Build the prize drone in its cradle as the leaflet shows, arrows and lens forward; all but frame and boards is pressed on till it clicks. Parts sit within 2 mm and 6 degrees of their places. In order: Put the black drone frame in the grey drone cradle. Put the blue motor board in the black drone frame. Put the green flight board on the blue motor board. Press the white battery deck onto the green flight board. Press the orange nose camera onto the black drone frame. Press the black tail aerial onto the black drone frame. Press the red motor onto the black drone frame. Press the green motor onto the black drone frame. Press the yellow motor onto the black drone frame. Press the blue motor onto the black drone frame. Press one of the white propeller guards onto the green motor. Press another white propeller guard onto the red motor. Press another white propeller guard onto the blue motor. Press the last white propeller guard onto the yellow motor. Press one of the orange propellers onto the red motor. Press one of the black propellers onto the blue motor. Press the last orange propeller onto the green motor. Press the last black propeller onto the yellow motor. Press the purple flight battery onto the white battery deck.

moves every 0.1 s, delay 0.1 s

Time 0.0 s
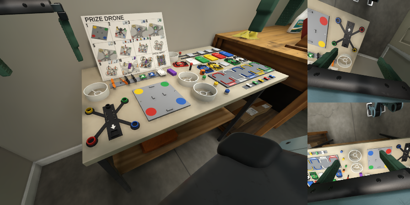C544 R563512319500600500414500448110e617483272 L448526306500600500415500448110e416496239 E468544

hold
B501499500
B503495498
B507489497
B510484495
B513479494
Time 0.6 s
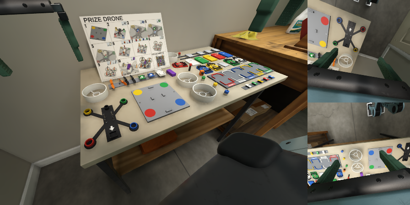C543 R563512319501600500414501448110e618483273 L448526306500600500415500448110e417496241 E468544

B516475492
B518471491
B519468490
B521466490
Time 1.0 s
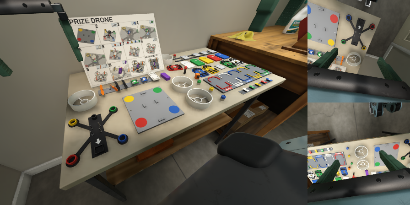C544 R563512319500600500414500448110e618483274 L448527306500600500415500448110e417496242 E468544

B522465489
B522464489
B522464489
B522465489
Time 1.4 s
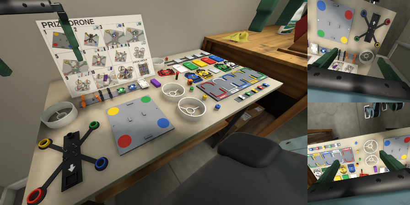C544 R563512319500600500414500448110e619483274 L448527306500600500415500448110e417496242 E468544

B521467490
B519469491
B517472492
B515476493
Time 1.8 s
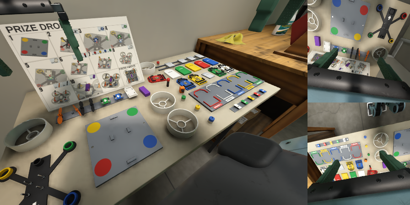C544 R563512319500600500414500448110e618483273 L448527306500600500415500448110e417496241 E468544

B512481494
B509485495
B506490497
B503496498
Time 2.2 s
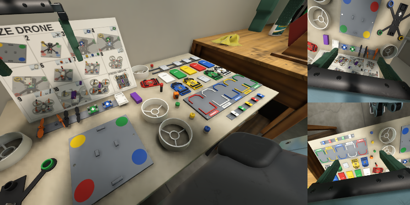C544 R562512319500600500414500448110e617483272 L448527306500600500415500448110e416496239 E468544

hold
hold
hold
hold
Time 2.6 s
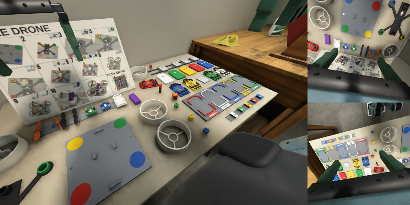C544 R563512319500600500414500448110e617483272 L448526306500600500415500448110e416496240 E468544

hold
hold
hold
E512503
E539510
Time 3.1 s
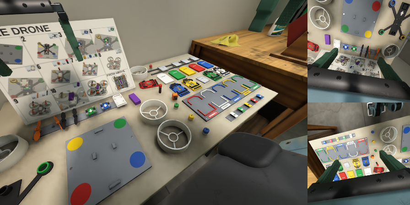C544 R563512319500600500414500449110e617483272 L448526306500600500415500448110e416496240 E468544

E572519
E596525
E601527
E586523
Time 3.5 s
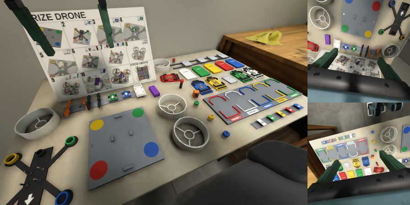C548 R586510297500600500403500477110e624481236 L473525319500600500403500476110e422494266 E486548

E556514
hold
hold
hold
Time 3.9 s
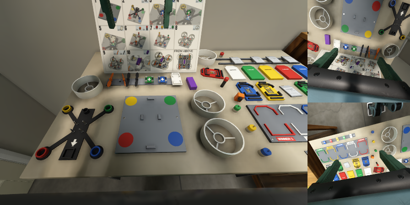C552 R600509275500600500400500501110e622480206 L495524324500600500400500500110e433493284 E500552

hold
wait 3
R501500500
R503501499500501501500
R507503497501503502500
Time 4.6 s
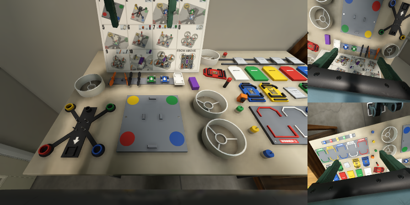C552 R601509275500600500400500502110e622481206 L496524324500600500400500501110e434493285 E500552

R511505496501504503500
R513507495501505504500
R515509495501506505500
R517511494501506506500
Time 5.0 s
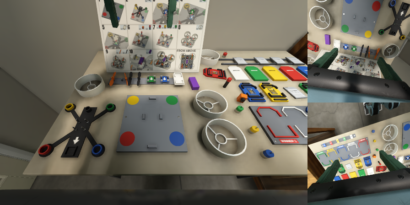C552 R606512272494600502401493510110e627487202 L496524324500600500400500501110e434493285 E500552

R517514494501507507500
R517518495501507508500
R516521496500506509500
R514524498499506510500e519535499
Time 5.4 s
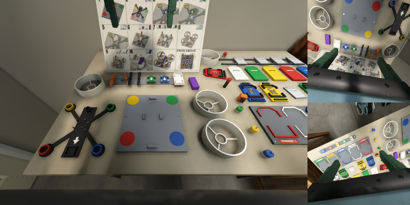C552 R614520270481598504404481519110e635499199 L496524324500600500400500501110e433493285 E500552

R510526501499506509500e519538503
R506528504499504509500e518540507
R501529508498502509500e516539512
R496529512497501509500e513537517
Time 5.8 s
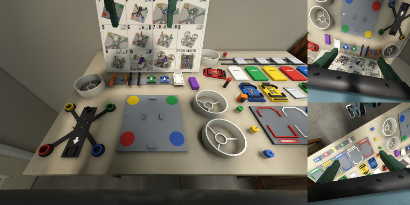C552 R616533272467594504409467526110e643517202 L496524324500600500400500501110e433493285 E500552

R491529515497500508500e511537523
R485527518497499506500e509537528
R480524520498498504500e506532534
R475521522498496502500
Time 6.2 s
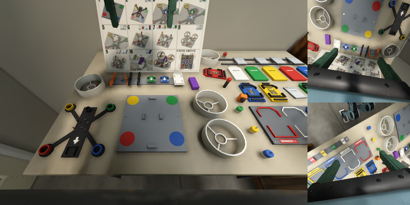C552 R610545280458591500412460526110e647532214 L496524324500600500400500501110e433493285 E500552

R471517524498495501500e499523542
R468514523498495499500e495516542 Le499498499
R466511522499494497500e493509542
R464506520500493495500e490503543
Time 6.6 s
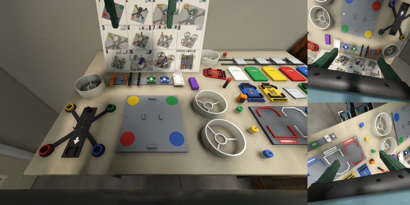C552 R596551290460592494410462520110e645540233 L496524324500600500400500501110e433493285 E500552

R464504519500494494500e488499541
R465502517501494493500e485493540
R467500514502494492500e484489536
R469498511502495491500e484487532
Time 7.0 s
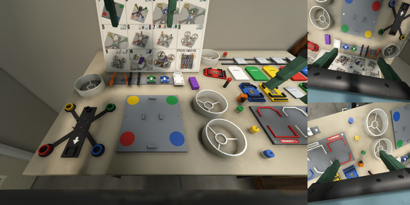C552 R581552298472595491404473510110e639538251 L496524324500600500400500501110e434493285 E500552

R472498510503496491500e483485529
R475497508503496491500e484483524 Le500500500
R478497506504497491500e484482520
R482497505504498491500e485483517
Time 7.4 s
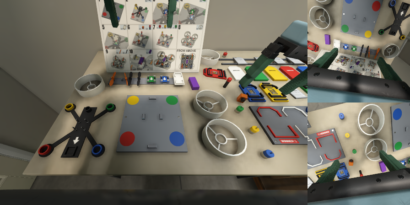C552 R570551302487599494401487504110e632531262 L496524324500600500400500501110e434493285 E500552

R485497505503498492500e486483514
R487498504503498493500e488485511
R490497502503499495500
R494497501502499497500
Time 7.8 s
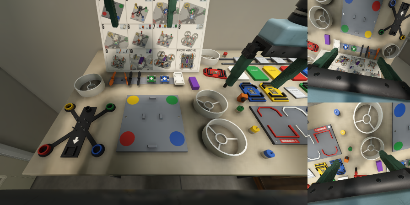C552 R564549304498600499400498501110e626524267 L496524324500600500400500501110e434493285 E500552

R496499501501499498500
hold
hold
hold
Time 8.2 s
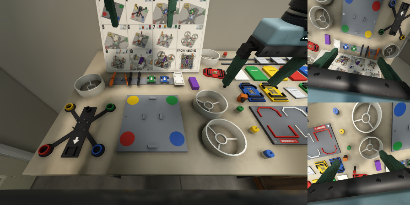C552 R563549304500600500400500500110e625523269 L496524324500600500400500501110e434493285 E500552

L487510494500500500493
L473521489500500500483
R499500500500500499500 L465527487
L463529485500500500490
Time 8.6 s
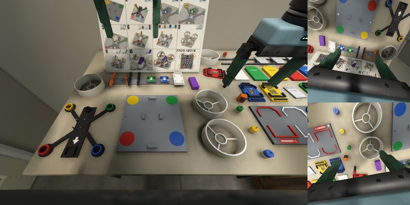C552 R563549304500600500400500500110e625523269 L486531320500600500400500501093e420496285 E500552

L463529484
L463529485499500500491e457513489
L462530485499500500500
L462529485500500500490
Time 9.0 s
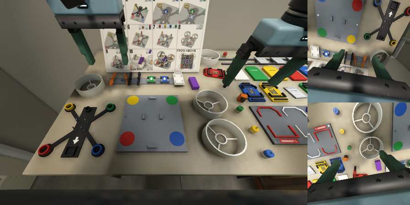C552 R563549304500600500400500500110e625523269 L469545313500600500400500501075e400502280 E500552

L462529485
L462530484499500500492
L464530485e466518480
L468531487
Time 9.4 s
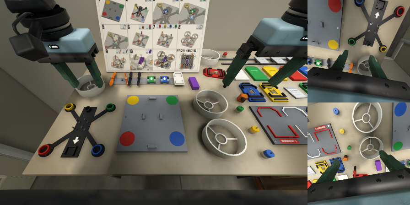C552 R563549304500600500400500500110e625523269 L452558307500600500400500501057e383511273 E500552

L480528491
L491523496
L497513499
L499505500500500500497
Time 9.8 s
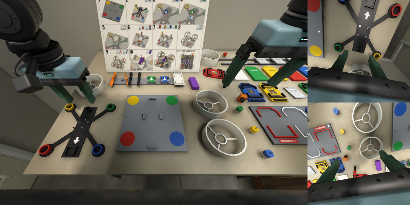C552 R563549304500600500400500500110e625523269 L447568304500600500400500501057e378517269 E500552

hold
hold
hold
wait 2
L501508500
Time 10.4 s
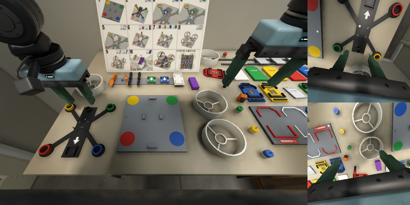C552 R563549304500600500400500500110e625523269 L447568305500600500400500501054e378517269 E500552

L502516499500500501500
L501519499
L500517500
L500516500e500504501
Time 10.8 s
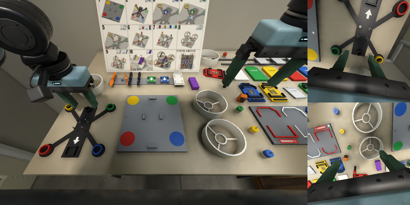C552 R563549304500600500400500500110e625523269 L447575304500600500400500501054e378520271 E500552

L500515500e499502500
L500509500e499502500
hold
hold
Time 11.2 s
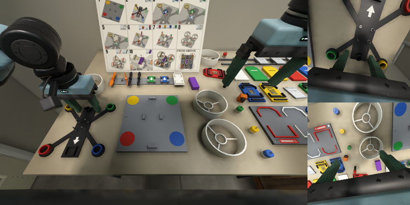C552 R563549304500600500400500500110e625523269 L447580304500600500400500501054e378521271 E500552

R500500500
L500500500500500500460
L500500500501500500460
L500500500501500500460
L500500500500500500490
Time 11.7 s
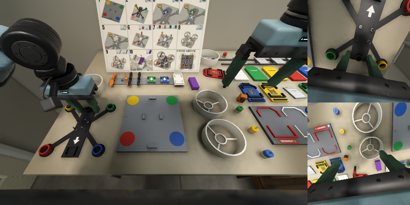C552 R563549304500600500400500500110e625523269 L447580304500600500400500501043e377521271 E500552

L500499500500500500490
L500492500500500500490
L503484500
L515485502
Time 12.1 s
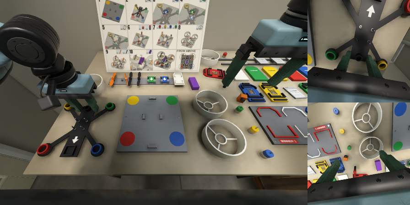C552 R563549304500600500400500500110e625523269 L448576304500600500400500501043e378520271 E500552

L529488505
L540492506
L547494507e538489527
L548495507e541488525
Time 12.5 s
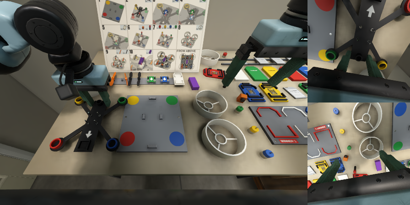C552 R563549304500600500400500500110e625523269 L464572306499600500400499501043e391515281 E500552

L548495507e542489522
L549495508500501499500e542493520
L549496507e545495518
L548497507e545496515
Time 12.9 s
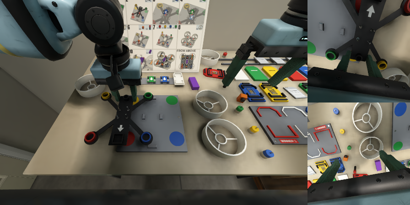C552 R563549304500600500400500500110e625523269 L485570309500600500400500502043e411512290 E500552

L545499507
L532506505
L518512502
L507510501
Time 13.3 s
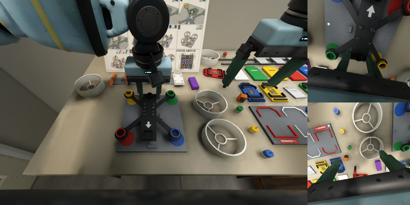C552 R563549304500600500400500500110e625523269 L500573311500600500400500502043e425513294 E500552

L502504501
hold
hold
L501503499500499500500
L501506498
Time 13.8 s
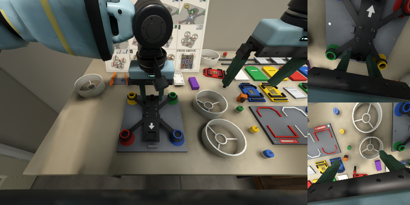C552 R563549304500600500400500500110e625523269 L501574312500600500400500502043e425514294 E500552

L500505498
L500504499
L500506500
L500508500
